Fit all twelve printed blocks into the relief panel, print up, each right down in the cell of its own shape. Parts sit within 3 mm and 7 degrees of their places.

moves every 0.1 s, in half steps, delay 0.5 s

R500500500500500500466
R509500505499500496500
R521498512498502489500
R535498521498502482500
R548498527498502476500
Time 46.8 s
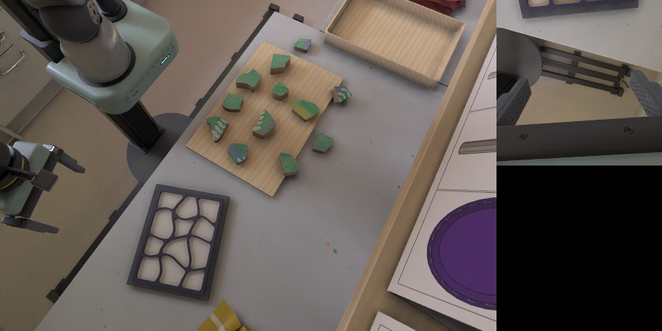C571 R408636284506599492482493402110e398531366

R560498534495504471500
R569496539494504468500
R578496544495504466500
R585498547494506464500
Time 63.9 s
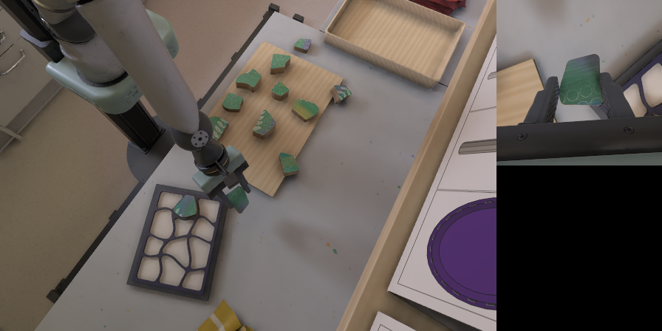C571 R485673290535588468432500427044e438546351

R469528479499482497500
R485526488499490497500
R495516496
hold
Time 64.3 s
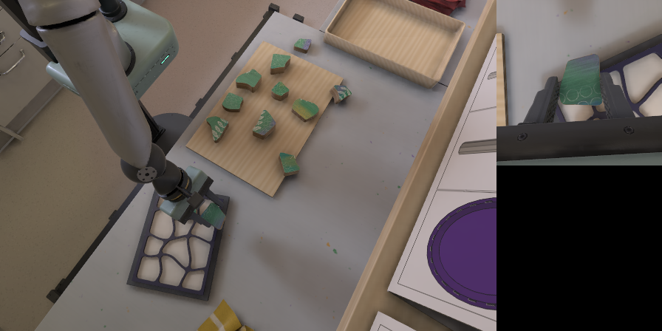C571 R471674280546586476454500411044e433549341

hold
R502512501499502502500
R502522501
R502522501
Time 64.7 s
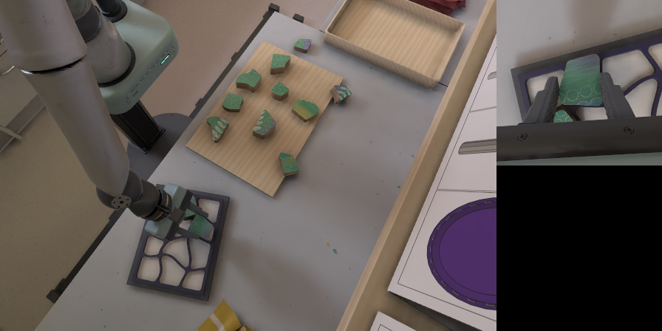C571 R466680276550585482465500406044e433553334

R500516500
R500514500
R500512500
hold
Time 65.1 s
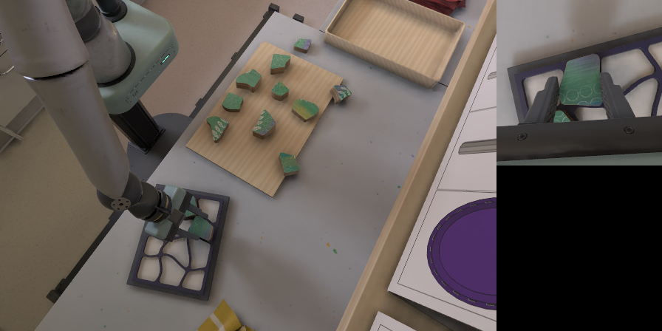C571 R466682276549585481464500407044e434555333

hold
R500502500500500500524
hold
hold
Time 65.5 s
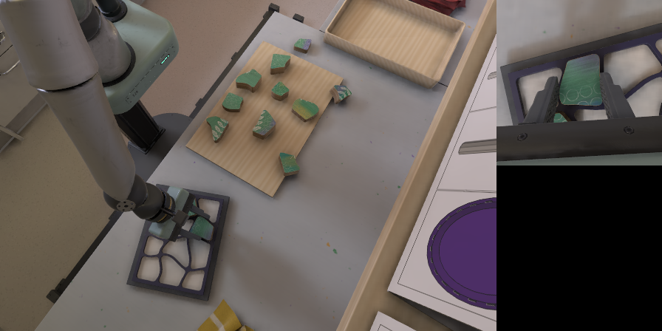C571 R466685276549585481464500407044e435557331

hold
hold
hold
R500480500
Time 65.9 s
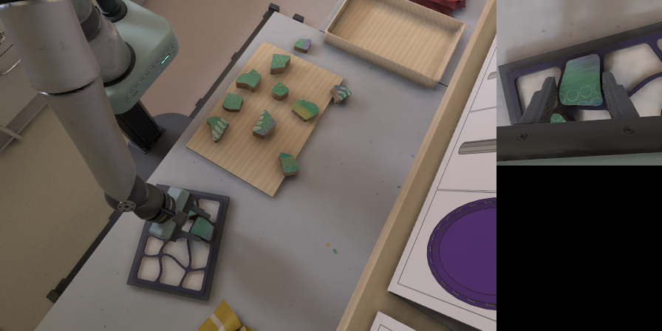C571 R466686276550585481464500407068e435557331

R501458503
R508444520500494500500
R517444542501486498500
R529456568499478497500
R537472587499472496500
R541488599499470496500
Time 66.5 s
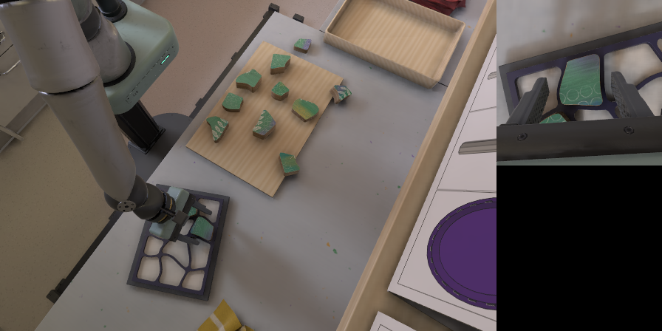C571 R466683276550585481464500407068e433554334

R541496601499470496500
R543500602501468496500
R541502601502468494500
R541500601502468494500
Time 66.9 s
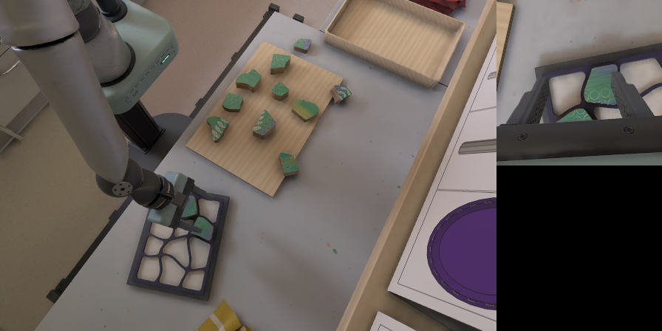C571 R471672288553584487476500403068e430546344

R541498601500468494500
R543500602501468496500e518498527
R541500601501468496500e522500527
R541500601502468494500
